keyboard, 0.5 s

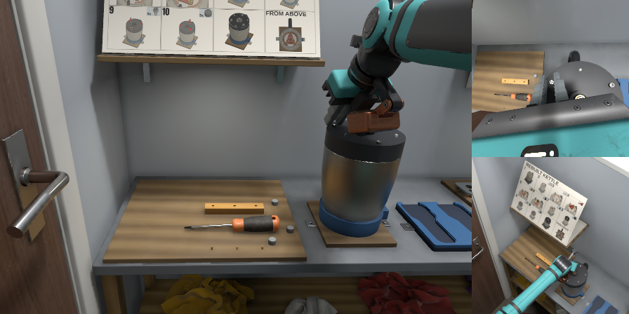R 213 207 681, -16 81 56, 96 0 29, 15. Base. Camera 451, 1 41 91, 100 -3 0

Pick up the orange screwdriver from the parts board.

> a4 r13 s6 k1 q6 l1
